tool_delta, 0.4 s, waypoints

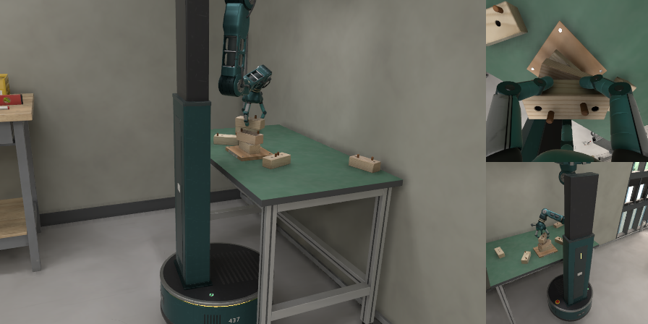R 53 440 2059, -1 100 -3, 58 -1 -82, 60, tips 0 -34 150, 28 16 150, -43 25 152. Base. Camera 598, 1 30 95, 100 -3 0

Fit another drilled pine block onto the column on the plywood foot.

R501501507500500502485t500511496i479488490m538479486 B500500500
